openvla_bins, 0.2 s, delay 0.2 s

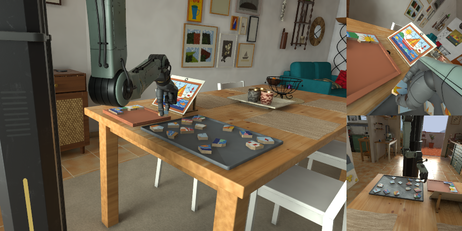R -40 -24 1179, -3 95 32, 37 -29 88, 25, tips 19 26 148, 20 84 150, 8 54 75, -13 52 67. Base. Camera 371, 5 -96 -27

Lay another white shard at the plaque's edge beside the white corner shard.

105 118 164 129 146 132 21 128 128 128 128 128 128 128 128 128 128 128 128 128 128 128
